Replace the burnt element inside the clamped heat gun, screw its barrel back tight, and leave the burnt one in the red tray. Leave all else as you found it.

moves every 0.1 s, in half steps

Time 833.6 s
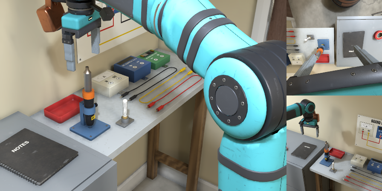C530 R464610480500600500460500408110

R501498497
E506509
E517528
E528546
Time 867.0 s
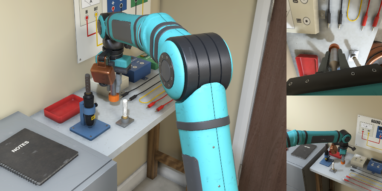C530 R478668543500600500594500467023

R501558497
R501540497
R501518497
hold
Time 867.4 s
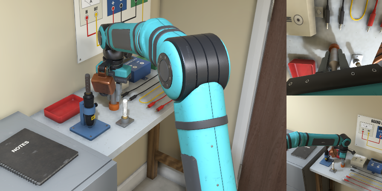C530 R478676543500600500595500467023

R501498497
hold
hold
R501498497500500500518
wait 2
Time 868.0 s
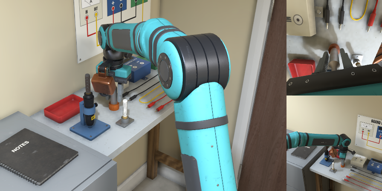C530 R478676543500600500595500467041

hold
R501482497
R501456497
R501428497
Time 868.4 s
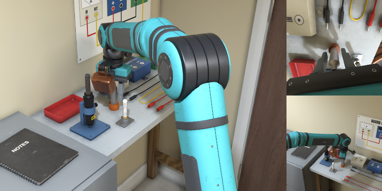C530 R478674543500600500595500467041

R501412497
R499402496503498501500
R497394492504496501500
R489388480512488504500
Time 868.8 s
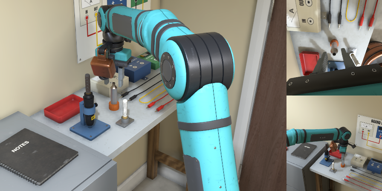C530 R478658543500600501595501468041

R478388461526476508500
R469400443537464511500
R462416430547456512500
R460432427551452510500
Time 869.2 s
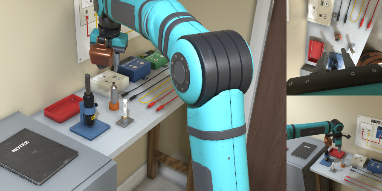C530 R473641535493598519599510487041

R460442427553452507500
R460444426556454503500
R460442425558454502500
R460450423559456498500
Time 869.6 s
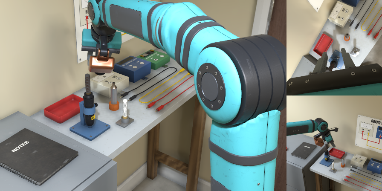C530 R466632523481587545598512518041

R459466425558460495500
R467502437547470494500
R478544459530480498500
R490570481
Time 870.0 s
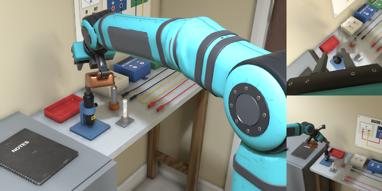C530 R460631513473572564592500539041

R499570493
R502550496
hold
hold
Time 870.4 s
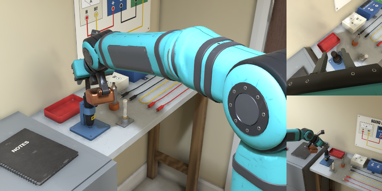C530 R460641512471571565591500540041

hold
R501498498
hold
R501498498500500500460
hold
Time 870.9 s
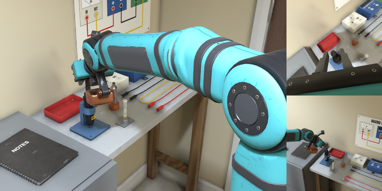C530 R460641512471571565592500540022

hold
hold
R501494498
R501474498
R501452498499504502500
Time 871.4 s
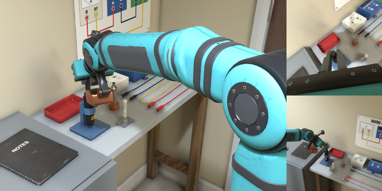C530 R460641512472571564592500540015

R497436503492520514500
R490436509484542528500
R481458514474564543500
R475484517470580553500
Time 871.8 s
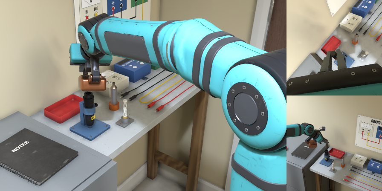C530 R458631513475573564597515521015

R473508521469588561500
R472522522469594562500
R475528522472596562500
R474532520473598562500
